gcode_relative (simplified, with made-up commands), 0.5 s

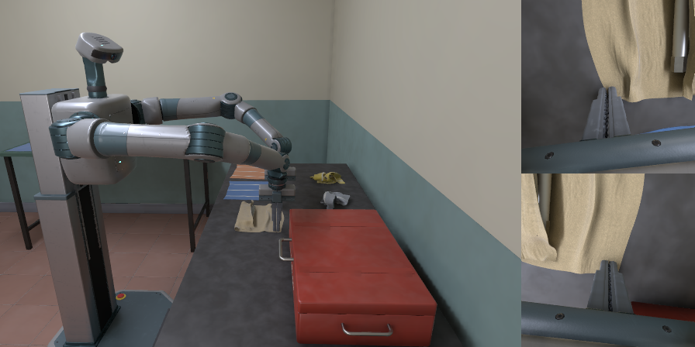R 693 -68 14, -1 3 -100, 100 -1 -1, 2. L 706 144 13, -2 -3 -100, -100 0 2, 3. Base. Camera 685 -1274 625, -4 95 -31, 100 4 -1

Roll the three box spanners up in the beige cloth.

T1 G91 G1 X1.8 Y0.2 Z15.6 A-0.1 B0.1 C-0.1 S33.3
T2 G91 G1 X2.6 Y0.2 Z16.4 A0.0 B0.0 C0.0 S33.0
